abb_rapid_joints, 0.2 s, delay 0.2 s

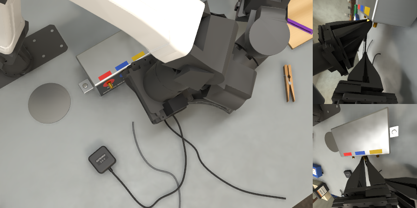R joints 40 21 102 78 95 43, 231 -138 47, -21 -30 -93, 0 95 -31, 8. L joints 43 29 135 -54 54 75, 296 -104 46, 16 -95 -27, 2 27 -96, 0. Camera 459 -214 647, -26 14 -96, 54 84 -2
T_ROB_R: MoveAbsJ [40.0,21.4,102.1,77.6,95.5,43.2], vmax, fine, tool0;
T_ROB_R: g_MoveTo 8.1;
T_ROB_L: MoveAbsJ [43.1,28.9,134.5,-54.3,54.4,75.0], vmax, fine, tool0;
T_ROB_L: g_MoveTo 0.1;

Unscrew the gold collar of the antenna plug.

T_ROB_R: MoveAbsJ [29.6,9.4,115.0,63.7,78.7,28.7], vmax, fine, tool0;
T_ROB_R: g_MoveTo 0.0;
T_ROB_L: g_MoveTo 0.0;
